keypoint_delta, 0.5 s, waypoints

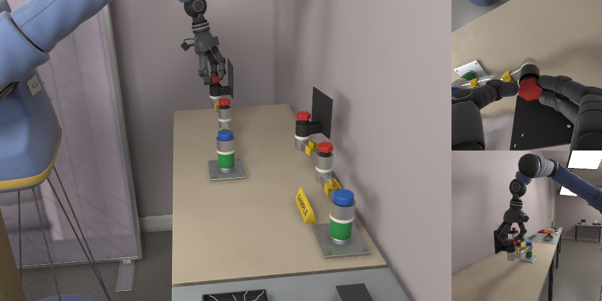R -56 505 1586, 20 98 -10, 33 3 94, 31, tips 0 -24 157, 15 27 160, -15 31 160. Base. Camera 712, -1 44 90, 100 3 0

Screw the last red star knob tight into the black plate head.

R503500483534501529464501538t500498500i500503500m500498500 B500500500
